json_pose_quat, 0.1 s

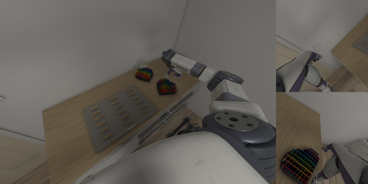R 516 -547 172, 2 7 -100, -28 -96 -8, 96, tips 15 -11 123, 24 105 124, 6 106 125, -10 40 66, -21 39 60. L 357 513 489, 0 0 -100, -100 0 0, 96, tips 15 12 123, 21 -106 124, 4 -106 125, -13 -107 122, -28 -104 102. Base. Head -26 50. Camera 119 -34 687, 57 -28 -77, -44 -90 0
{"right": {"position": [0.516, -0.547, 0.172], "rotation": [0.037, -0.989, 0.141, -0.004], "gripper": 0.096, "thumb": [0.015, -0.011, 0.123], "index": [0.024, 0.105, 0.124], "middle": [0.006, 0.106, 0.125], "ring": [-0.010, 0.040, 0.066], "little": [-0.021, 0.039, 0.060]}, "left": {"position": [0.357, 0.513, 0.489], "rotation": [0.000, 0.707, -0.707, 0.000], "gripper": 0.096, "thumb": [0.015, 0.012, 0.123], "index": [0.021, -0.106, 0.124], "middle": [0.004, -0.106, 0.125], "ring": [-0.013, -0.107, 0.122], "little": [-0.028, -0.104, 0.102]}, "base": [0.000, 0.000, 0.000], "head": [-0.460, 0.879]}

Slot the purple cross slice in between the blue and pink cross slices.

{"right": {"position": [0.516, -0.534, 0.187], "rotation": [0.039, -0.989, 0.141, -0.002], "thumb": [0.015, -0.012, 0.123], "ring": [-0.011, 0.040, 0.067]}, "head": [-0.459, 0.879]}
